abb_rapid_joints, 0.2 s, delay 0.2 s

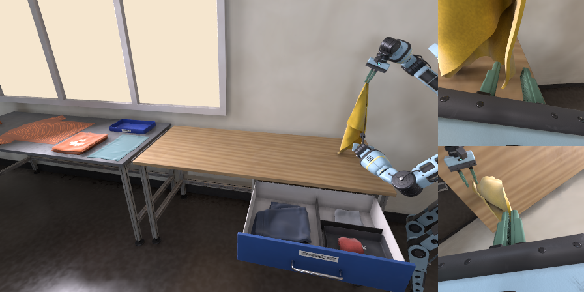R joints 140 27 -84 83 100 -103 -32, 514 -137 703, 33 0 -94, 94 1 33, 3. L joints 55 18 -57 89 95 -43 -58, 454 -101 298, 3 -95 -31, -100 -3 0, 35. Torso joints 473. Base. Camera 455 1591 1031, 49 -76 -44, -85 -53 -3
T_ROB_R: MoveAbsJ [140.2,26.6,-83.7,82.7,100.4,-103.3,-32.4], vmax, fine, tool0;
T_ROB_R: g_MoveTo 2.7;
T_ROB_L: MoveAbsJ [54.8,18.0,-56.7,89.3,94.7,-43.0,-58.0], vmax, fine, tool0;
T_ROB_L: g_MoveTo 34.8;
Set_torso [473.4];
Set_base [0.0,0.0,0.0];

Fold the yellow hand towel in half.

T_ROB_R: MoveAbsJ [140.2,26.6,-83.7,82.7,100.4,-103.3,-32.5], vmax, fine, tool0;
T_ROB_R: g_MoveTo 1.1;
T_ROB_L: g_MoveTo 14.8;
